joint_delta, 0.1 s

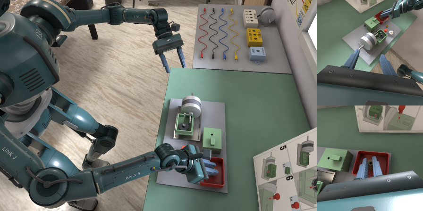R joints 69 27 -80 61 55 -35 -156, 715 -146 810, 69 26 -67, 35 -94 0, 15. L joints 54 55 -45 101 -92 63 -21, 544 201 943, 41 -59 -70, -82 -57 0, 60. Torso joints 330. Base. Camera 635 -497 1531, -16 63 -76, 98 18 -5

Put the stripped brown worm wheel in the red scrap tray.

R498500501499503502499515 L500500500501500500500500 B500500500
